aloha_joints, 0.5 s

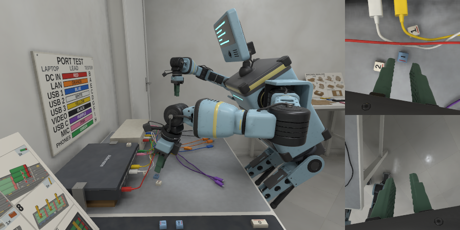R joints 147 49 -90 99 -73 102 -148, 511 -260 207, 3 2 -100, 35 -94 0, 23. L joints 124 70 -89 97 86 -72 11, 579 422 48, 33 -9 -94, -29 -96 -1, 25. Torso joints 304. Base. Camera 513 1049 398, 2 -97 -25, -100 -2 -3
[2.156, 1.217, -1.550, 1.690, 1.499, -1.252, 0.193, 0.22, 2.558, 0.851, -1.575, 1.736, -1.272, 1.784, -2.579, 0.21, 0.304, 0.000, 0.000, 0.000]

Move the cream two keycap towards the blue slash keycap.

[2.129, 1.253, -1.539, 1.633, 1.505, -1.235, 0.144, 0.25, 2.557, 0.850, -1.576, 1.735, -1.272, 1.784, -2.580, 0.21, 0.304, 0.000, 0.000, 0.000]
